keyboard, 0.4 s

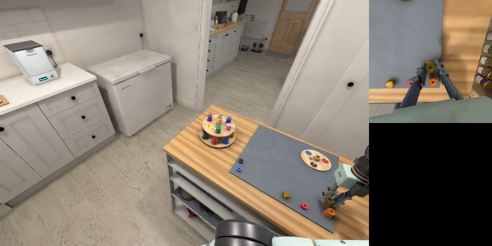R 586 657 292, 0 100 -1, 92 0 -40, 26. Base. Camera 1582, 0 65 76, 100 0 0

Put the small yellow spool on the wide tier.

> a2 r9 w2 x5
